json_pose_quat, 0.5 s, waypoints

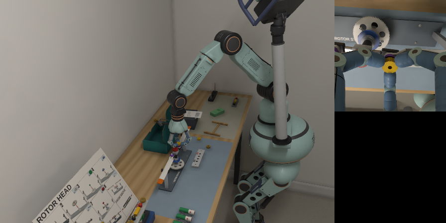R 374 335 122, 0 1 -100, -46 -89 -1, 16, tips 0 -16 132, 14 7 132, -14 8 132. Base. Camera -67 1576 1040, 32 -81 -48, -94 -34 -6
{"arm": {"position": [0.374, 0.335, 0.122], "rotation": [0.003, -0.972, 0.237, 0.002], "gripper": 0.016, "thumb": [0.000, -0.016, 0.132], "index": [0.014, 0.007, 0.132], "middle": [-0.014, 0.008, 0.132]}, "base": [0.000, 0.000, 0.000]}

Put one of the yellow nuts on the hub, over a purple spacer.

{"arm": {"position": [0.375, 0.335, 0.122], "rotation": [0.001, -0.995, -0.101, 0.001], "gripper": 0.022, "thumb": [0.000, -0.020, 0.132], "index": [0.016, 0.009, 0.132], "middle": [-0.017, 0.009, 0.132]}}
